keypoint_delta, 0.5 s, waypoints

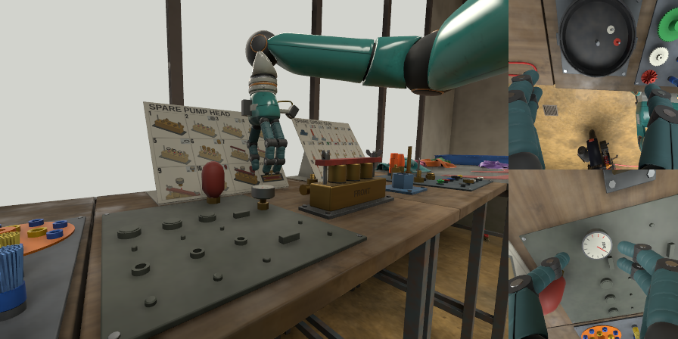R 19 38 466, 0 100 -2, 40 -2 -91, 60, tips 0 -39 145, 12 38 146, -12 38 146. L -577 -61 -107, 0 100 0, 82 0 57, 126, tips 0 75 145, 12 -74 147, -12 -74 147. Base. Head -34 6. Camera 131, 0 10 99, 100 0 0

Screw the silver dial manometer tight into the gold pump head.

R500513496500500497500501506t500502500i500498500m500498500 L500500500 B500500500
